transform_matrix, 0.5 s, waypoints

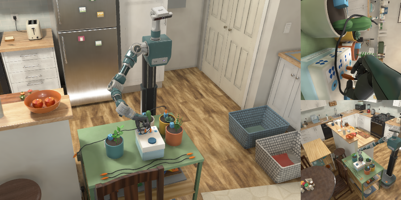R 631 -265 151, 65 21 -73, -30 95 0, 8, tips 17 30 106, 18 64 108, 6 43 73, -10 40 64, -21 38 57. Base. Camera 2091 -749 1374, -80 28 -54, 32 95 2
matrix: -0.696 -0.304 0.651 0.631 -0.224 0.953 0.206 -0.265 -0.682 -0.002 -0.731 0.151; gripper: 0.008; thumb: 0.017 0.030 0.106; index: 0.018 0.064 0.108; middle: 0.006 0.043 0.073; ring: -0.010 0.040 0.064; little: -0.021 0.038 0.057
base: 0.000 0.000 0.000

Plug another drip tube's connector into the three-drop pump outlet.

matrix: -0.857 -0.387 0.342 0.631 -0.358 0.922 0.147 -0.265 -0.372 0.004 -0.928 0.155; index: 0.018 0.063 0.108; middle: 0.006 0.044 0.074; ring: -0.010 0.040 0.068; little: -0.021 0.038 0.058
